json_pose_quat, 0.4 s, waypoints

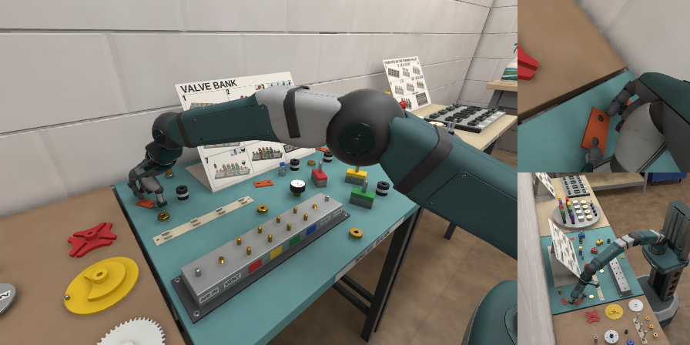R 799 228 -1, -1 5 -100, 98 21 1, 29, tips 16 15 108, 17 76 107, 6 44 67. Base. Camera 237 397 360, 62 -63 -47, -72 -69 -2
{"arm": {"position": [0.799, 0.228, -0.001], "rotation": [0.018, -0.629, -0.777, -0.018], "gripper": 0.029, "thumb": [0.016, 0.015, 0.108], "index": [0.017, 0.076, 0.107], "middle": [0.006, 0.044, 0.067]}, "base": [0.000, 0.000, 0.000]}

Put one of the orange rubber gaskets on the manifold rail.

{"arm": {"position": [0.799, 0.228, -0.003], "rotation": [0.035, -0.651, -0.758, -0.031], "gripper": 0.026, "thumb": [0.016, 0.018, 0.107], "index": [0.017, 0.074, 0.107]}}
